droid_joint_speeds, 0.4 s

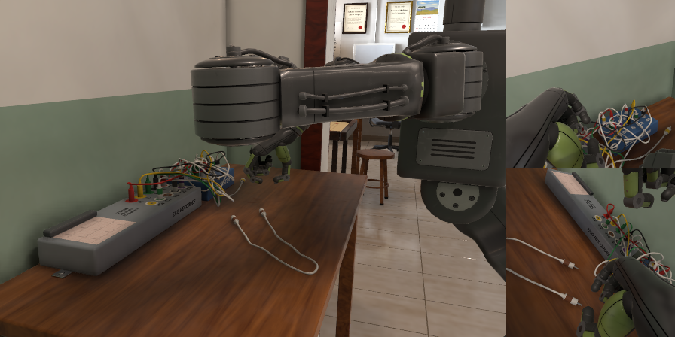R joints 90 32 -101 126 49 -63 75, 390 2 69, -4 7 -100, 85 53 0, 13, tips 17 27 107, 17 67 108, 7 44 74, -10 40 66, -21 39 60. L joints 86 55 -88 131 29 -48 100, 475 61 199, 28 -57 -77, -92 7 -38, 13, tips 17 -27 106, 18 -65 107, 7 -44 74, -10 -40 66, -21 -39 59. Torso joints 337. Base. Camera 33 881 333, 40 -89 -23, -91 -41 1

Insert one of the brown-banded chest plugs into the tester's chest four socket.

[-0.15, -0.07, -0.12, -0.11, -0.21, 0.11, 0.04, 0.86, 0.000, 0.000, 0.000, 0.000, 0.000, 0.000, 0.000, 0.000, 0.000, 0.000, 0.000, 0.000, 0.000, 0.000, 0.000, 0.01, 0.01, 0.00, 0.02, 0.01, -0.01, 0.00, 0.87, 0.000, 0.003, 0.002, -0.002, -0.009, 0.003, 0.000, 0.000, 0.004, 0.000, 0.000, 0.005, 0.000, 0.000, 0.000, -0.002, 0.000, 0.000, 0.000]
